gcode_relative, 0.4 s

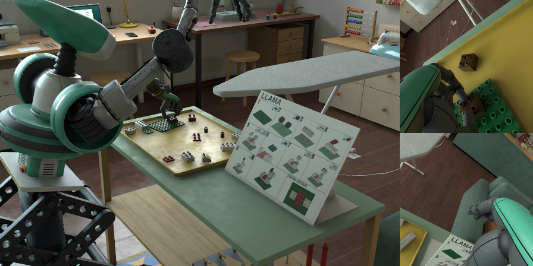R 600 -131 1265, -1 1 -100, 100 -9 -1, 96, tips 15 -12 123, 21 106 124, 4 106 125, -13 107 122, -28 104 102. L 614 268 789, 0 1 -100, -99 -15 0, 8, tips 18 -30 107, 18 -62 108, 6 -45 63, -10 -43 56, -22 -41 51. Base. Camera -352 -1435 1536, 50 77 -38, 84 -54 0

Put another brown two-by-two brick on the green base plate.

T2 G91 G1 X7.7 Y-1.4 Z20.9 A0.0 B0.1 C-3.3 S13.2
T2 M100 (thumb) 0.4 2.4 0.1
T2 M100 (index) 0.0 -3.8 0.0
T2 M100 (middle) 0.0 2.0 7.1
T2 M100 (ring) 0.1 2.1 6.8
T2 M100 (little) -0.7 0.4 2.2
